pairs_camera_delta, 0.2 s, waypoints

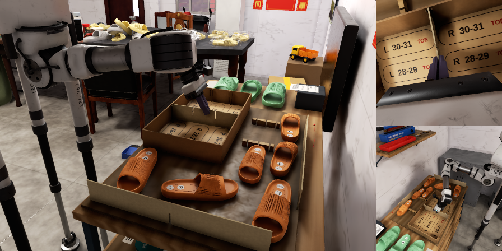R 67 -53 1068, 45 86 23, -37 42 -83, 2. Base. Camera 513, 0 -89 -46

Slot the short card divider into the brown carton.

position x=+0 y=+0 z=+0 rotation rx=+0.0 ry=+0.2 rz=-0.4 grip=+10
